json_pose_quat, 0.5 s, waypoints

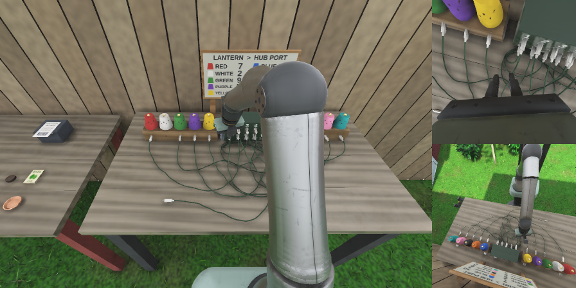R 615 108 133, 25 9 -96, 34 -94 0, 22. Base. Head 0 46. Camera 13 150 704, 70 0 -72, 0 -100 0
{"arm": {"position": [0.615, 0.108, 0.133], "rotation": [0.022, -0.976, -0.169, -0.132], "gripper": 0.022}, "base": [0.000, 0.000, 0.000], "head": [0.000, 0.799]}

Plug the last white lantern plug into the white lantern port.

{"arm": {"position": [0.494, 0.224, 0.117], "rotation": [0.068, -0.889, -0.431, -0.135]}}
